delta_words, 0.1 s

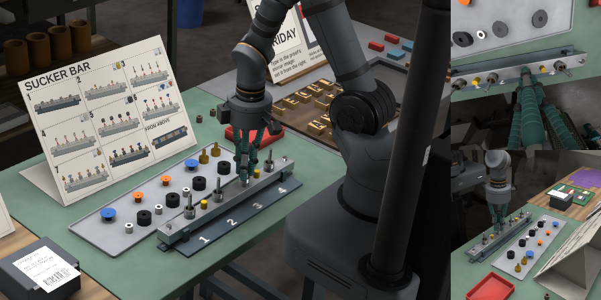R 93 963 1450, 0 100 0, 16 0 99, 15. Camera 1046, 3 53 85, 100 -5 0

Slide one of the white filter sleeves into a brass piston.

R right 0 tipaway 0 open 12
